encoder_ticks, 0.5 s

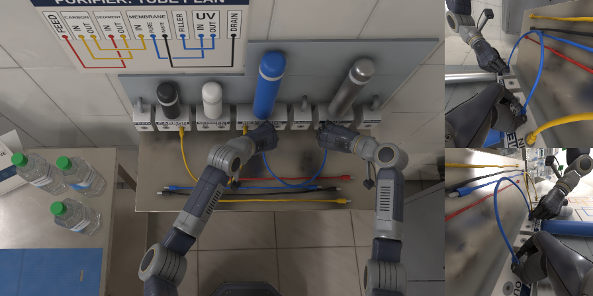R joints 22 43 -17 56 59 -66 -122, 684 -206 102, 71 0 -70, -1 100 0, 2, tips 17 35 123, 16 59 125, 7 45 63, -10 43 56, -22 42 51. L joints 7 46 -43 58 52 -42 -86, 681 -11 103, 71 1 -70, -1 100 0, 1, tips 17 -36 125, 17 -59 126, 7 -45 63, -10 -43 56, -22 -42 51. Torso joints 698. Base. Camera 252 106 1212, 32 0 -95, 0 -100 0
2295,2532,1854,2681,2722,1300,661,2,17,35,123,16,59,125,7,45,63,-10,43,56,-22,42,51,2131,2575,1555,2704,2640,1572,1067,1,17,-36,125,17,-59,126,7,-45,63,-10,-43,56,-22,-42,51,698,0,0,2048

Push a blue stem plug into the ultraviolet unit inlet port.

2302,2520,1852,2715,2713,1292,680,8,18,31,123,16,63,125,7,45,63,-10,43,56,-21,41,51,2141,2567,1553,2734,2619,1558,1091,12,16,-28,124,16,-66,126,7,-44,67,-10,-42,59,-22,-40,54,698,0,0,2048
